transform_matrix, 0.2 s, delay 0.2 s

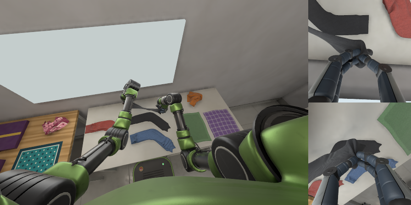R 500 -153 983, 0 1 -100, -70 -71 0, 0, tips 0 -12 144, 12 1 146, -12 1 146. L 609 103 984, 3 0 -100, 1 100 0, 0, tips 0 6 145, 12 -6 147, -12 -6 146. Base. Head -11 57. Camera 103 -14 1750, 53 -10 -84, -19 -98 0
right matrix: 0.714 -0.700 0.000 0.500 -0.700 -0.714 0.005 -0.153 -0.004 -0.003 -1.000 0.983; gripper: 0.000; thumb: 0.000 -0.012 0.144; index: 0.012 0.001 0.146; middle: -0.012 0.001 0.146
left matrix: -1.000 0.013 0.028 0.609 0.013 1.000 -0.002 0.103 -0.028 -0.002 -1.000 0.984; gripper: 0.000; thumb: 0.000 0.006 0.145; index: 0.012 -0.006 0.147; middle: -0.012 -0.006 0.146
base: 0.000 0.000 0.000
head: -0.188 0.996

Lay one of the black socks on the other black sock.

right matrix: 0.708 -0.706 -0.003 0.524 -0.706 -0.708 -0.002 -0.181 0.000 0.004 -1.000 0.975; thumb: 0.000 0.011 0.132; index: 0.012 -0.016 0.136; middle: -0.012 -0.017 0.136
left matrix: -1.000 0.023 0.016 0.630 0.023 1.000 0.001 0.067 -0.016 0.001 -1.000 0.975; thumb: 0.000 -0.019 0.130; index: 0.012 0.014 0.136; middle: -0.012 0.014 0.136
